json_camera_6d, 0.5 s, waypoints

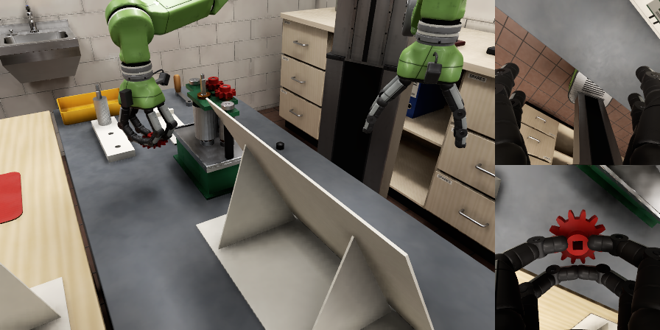R -220 -51 828, 0 85 52, 90 22 -37, 17, tips 18 -16 130, 18 17 130, -18 5 129, -18 -5 129. L 290 -64 650, 1 85 52, -93 -19 33, 126, tips 18 74 147, 18 -74 147, -18 -74 147, -18 74 147. Base. Camera 1345, -1 -85 -52
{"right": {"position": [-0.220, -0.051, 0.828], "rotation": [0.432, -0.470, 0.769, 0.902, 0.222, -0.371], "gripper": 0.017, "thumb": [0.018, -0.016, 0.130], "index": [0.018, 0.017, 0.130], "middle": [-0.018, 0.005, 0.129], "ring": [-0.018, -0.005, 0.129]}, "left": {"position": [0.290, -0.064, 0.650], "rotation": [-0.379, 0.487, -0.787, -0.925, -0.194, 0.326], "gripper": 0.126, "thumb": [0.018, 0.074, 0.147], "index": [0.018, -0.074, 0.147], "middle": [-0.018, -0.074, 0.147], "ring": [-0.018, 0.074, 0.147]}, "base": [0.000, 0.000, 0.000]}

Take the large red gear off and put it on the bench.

{"right": {"position": [-0.282, -0.066, 0.966], "rotation": [0.786, -0.326, 0.526, 0.619, 0.410, -0.670], "gripper": 0.003, "thumb": [0.018, -0.002, 0.122], "index": [0.018, -0.005, 0.117], "middle": [-0.018, -0.014, 0.115], "ring": [-0.018, 0.014, 0.116]}, "left": {"position": [0.289, -0.065, 0.650], "rotation": [-0.380, 0.486, -0.787, -0.925, -0.193, 0.327], "gripper": 0.126, "thumb": [0.018, 0.074, 0.147], "index": [0.018, -0.074, 0.147], "middle": [-0.018, -0.074, 0.147], "ring": [-0.018, 0.074, 0.147]}, "base": [0.000, 0.000, 0.000]}
